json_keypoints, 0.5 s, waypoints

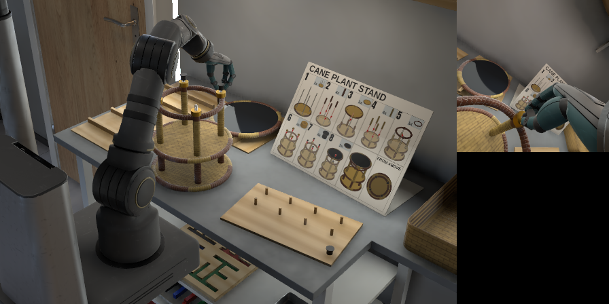R 561 202 267, 5 -3 -100, 94 -34 6, 9, tips 12 27 105, 18 48 106, 3 49 105. Base. Camera -543 -833 1005, 62 57 -53, 68 -74 1
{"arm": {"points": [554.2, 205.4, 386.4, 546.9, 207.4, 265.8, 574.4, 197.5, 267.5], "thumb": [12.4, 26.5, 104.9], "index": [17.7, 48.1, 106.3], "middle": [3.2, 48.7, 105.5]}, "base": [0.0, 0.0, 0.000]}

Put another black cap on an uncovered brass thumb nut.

{"arm": {"points": [554.3, 205.0, 386.1, 544.2, 207.9, 265.3, 577.3, 196.0, 267.4], "thumb": [12.2, 23.1, 105.1], "index": [18.0, 51.6, 106.6], "middle": [3.2, 51.9, 105.7]}, "base": [0.1, -0.1, 0.000]}
